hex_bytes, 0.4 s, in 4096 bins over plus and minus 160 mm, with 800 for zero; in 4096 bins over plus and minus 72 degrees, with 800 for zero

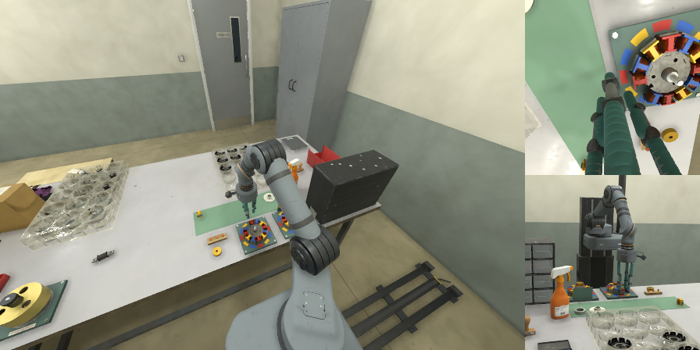R -72 754 593, 1 100 4, 79 2 -61, 36. Base. Camera 821, 0 64 77, 100 0 0

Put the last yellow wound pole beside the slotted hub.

84D61B8388067E8379B8D800800800
